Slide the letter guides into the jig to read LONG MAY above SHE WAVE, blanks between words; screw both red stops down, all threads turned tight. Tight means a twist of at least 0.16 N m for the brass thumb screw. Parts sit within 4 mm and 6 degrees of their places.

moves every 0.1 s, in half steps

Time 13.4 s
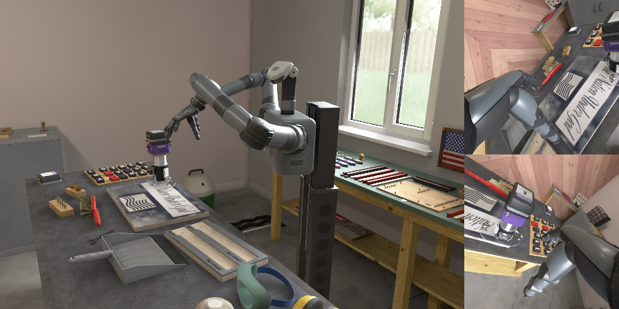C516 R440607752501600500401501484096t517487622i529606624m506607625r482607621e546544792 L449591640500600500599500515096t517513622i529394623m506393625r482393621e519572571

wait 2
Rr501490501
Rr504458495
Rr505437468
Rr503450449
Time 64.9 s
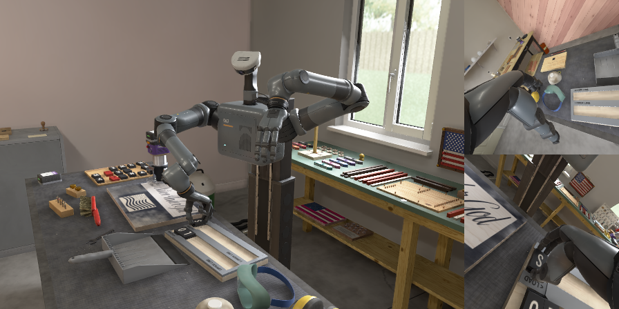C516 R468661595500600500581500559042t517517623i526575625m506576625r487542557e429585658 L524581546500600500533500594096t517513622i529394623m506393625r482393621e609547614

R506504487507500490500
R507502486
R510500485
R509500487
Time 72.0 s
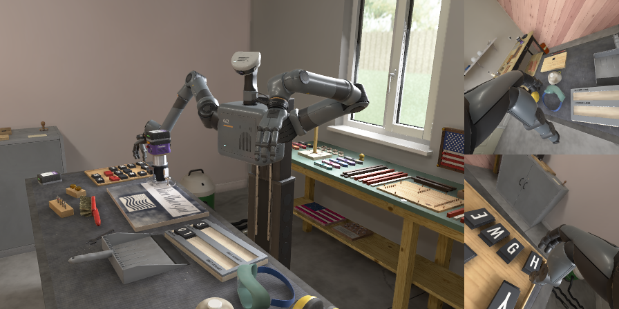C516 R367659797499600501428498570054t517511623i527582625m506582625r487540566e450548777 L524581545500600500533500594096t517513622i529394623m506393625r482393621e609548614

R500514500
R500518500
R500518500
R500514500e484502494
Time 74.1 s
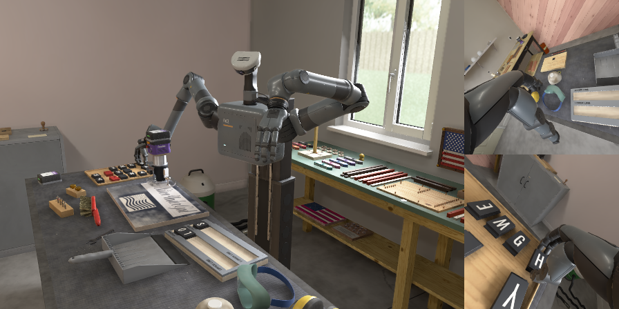C516 R369665795499600501428498570044t517516623i526576625m506576624r487540566e447549777 L524581545500600500533500594096t517513622i529394623m506393625r482393621e609547614

Rr500500497
R500490500t501514498i499493499m500493499r500500497
R500480500t501513498r500500497
R500484500r500500497
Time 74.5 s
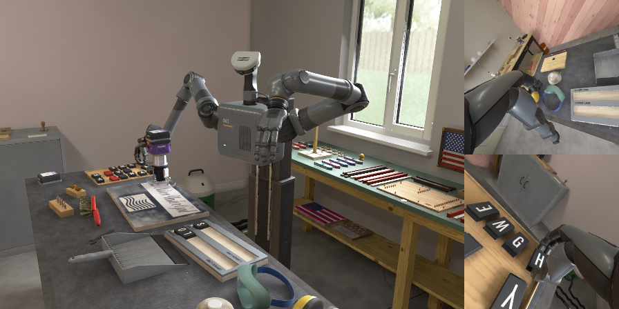C516 R369663796499600501428498570042t517517623i526576625m506576625r487540562e448548777 L524581546500600500533500594096t517513622i529394623m506393625r482393621e609547614

Rr500500497
hold
Rm500493498r500501498
R500494500
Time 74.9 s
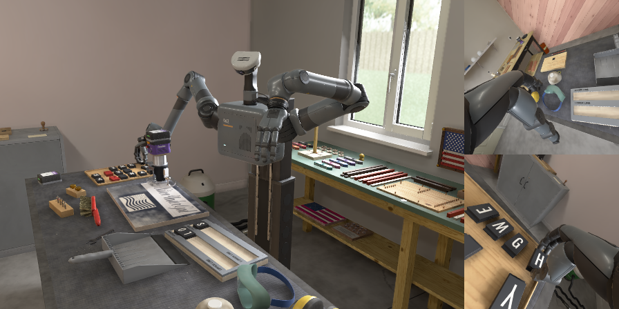C516 R369662796499600501428498570042t517517623i526576625m506576625r487540559e448548777 L524581545500600500533500594096t517513622i529394623m506393625r482393621e609547614

R498460496500502500500
R489424491500504500500r500501499
R466416468500506500500
R440430439501508498500
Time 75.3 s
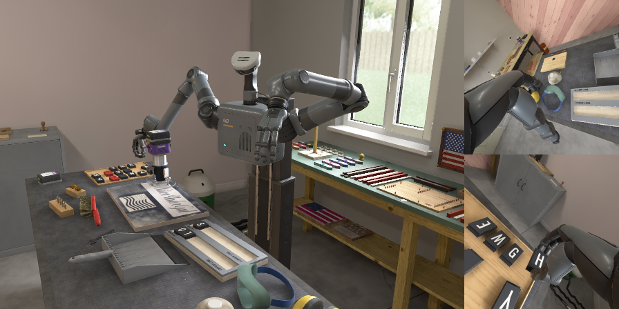C516 R366650793499600501430498572042t517517623i526576625m506576625r487542557e452542774 L525581546500600500533500594096t517513622i529394623m506393625r482393621e609547614

R417452409499508497500
R403470390
R406476378498496499500e437544497
R416474370500490500500
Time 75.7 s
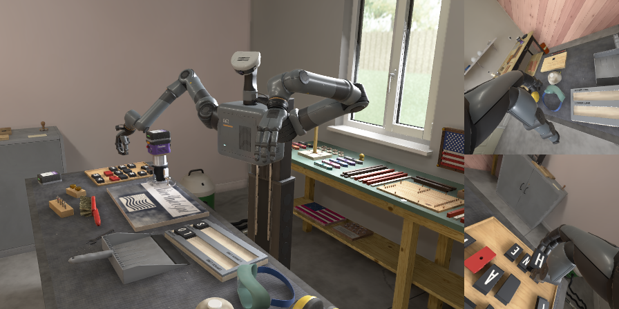C516 R347642770501600501432500573042t517517623i526576625m506576625r487542557e441546772 L524581545500600500533500594096t517513622i529394623m506393625r482393621e609547614

R432464364500480500500
R450456359500472500500
R468448356499464502500
R484444357497460501500
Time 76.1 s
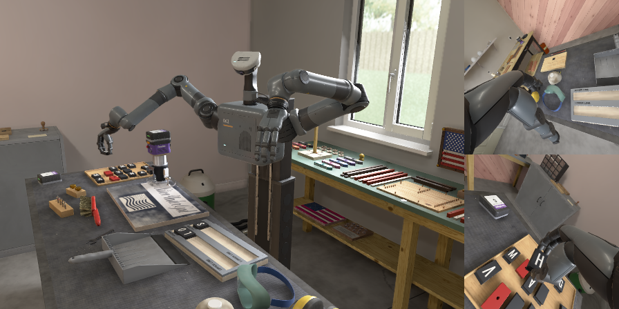C516 R336634744500600501421500562042t517517623i526576625m506576625r487542557e431553769 L524581545500600500533500594096t517513622i529394623m506393625r482393621e609548614

R502438360498454499500
R519432364498452499500
R539428370498450499500
R554426375498450499500
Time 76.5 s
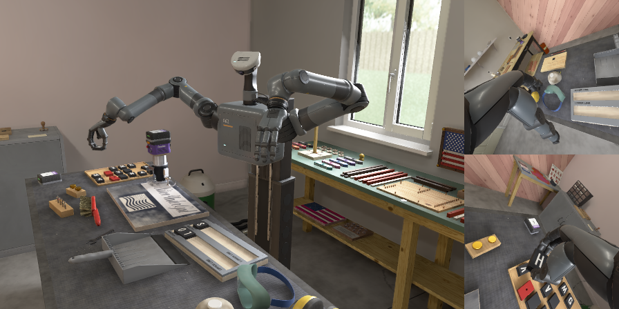C516 R339618711501600500404501527042t517517623i526576625m506576625r487542557e428554768 L524581545500600500533500594096t517513622i529394623m506393625r482393621e609548614

R568428380498452499500
R579428385499454497500
R590430394499456497500
R597432401499458497500
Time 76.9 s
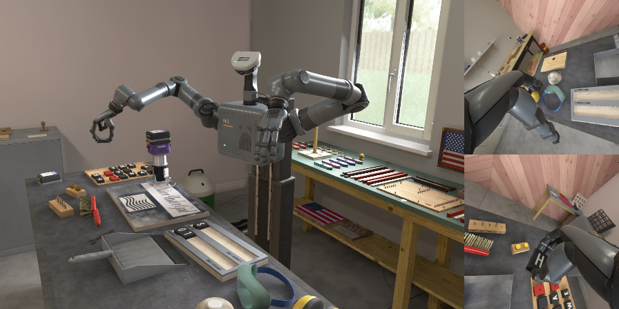C516 R356603686501600501400501492042t517517623i526576625m506576625r487542557e428554767 L524581545500600500533500594096t517513622i529394623m506393625r482393621e609548614

R605436407499462497500
R613438409499466497500
R619444416499468497500
R622448418501470498500
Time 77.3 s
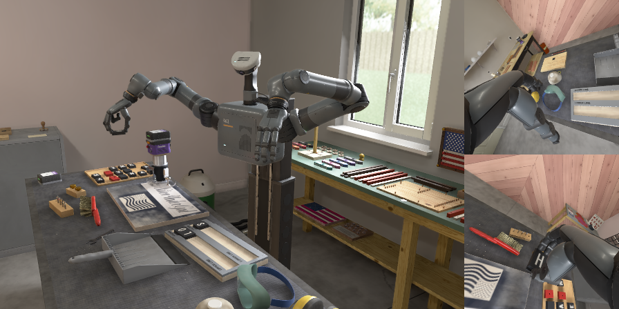C516 R379589667502600501406502466042t517517623i526576625m506576625r487542557e423554764 L524581545500600500533500594096t517513622i529394623m506393625r482393621e609548614

R627454421499474497500e452510449
R630460423499478497500e448504434
R634468426499480497500e444502417
R638476426499484497500e444496396
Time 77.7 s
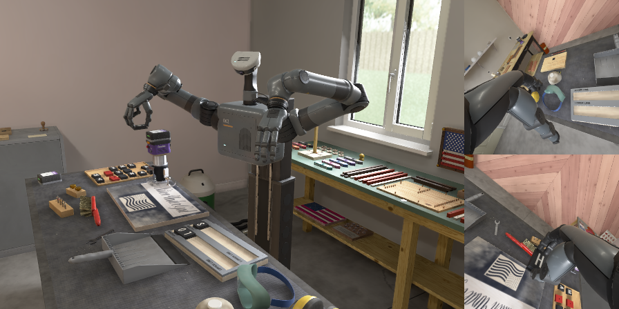C516 R407580651501600502413502450042t517517623i526576625m506576625r487542557e412556750 L524581546500600500533500594096t517513622i529394623m506393625r482393621e609547614

R638488426501486496500e449494377
R641500425502488497500e462486359
R636518425501492498500e479484351
R632534424499494497500e502470360
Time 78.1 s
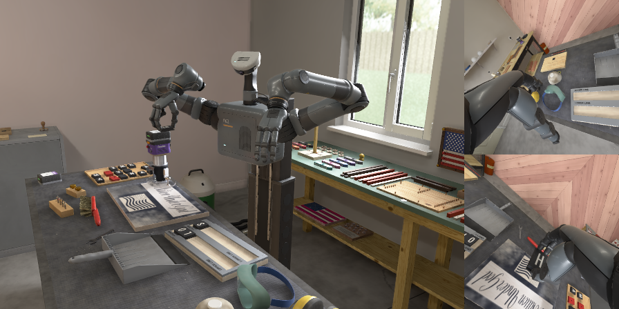C516 R437580635502600503418503443042t517517623i526576625m506576625r487542557e404553721 L524581545500600500533500594096t517513622i529394623m506393625r482393621e609548614

R622558425e516474364
R609580426e528474375
R586604428499500497500e529494387
R564622429e526524395
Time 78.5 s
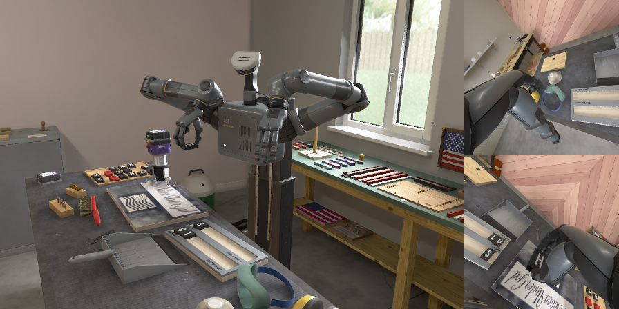C516 R460597620503600503419504442042t517517623i526576625m506576625r487542557e410548693 L525581545500600500533500594096t517513622i529394623m506393625r482393621e609547614

R538638432499498497500e520552408
R520652434e515568423
R503666442499496497500e512580438
R491672448e508596452
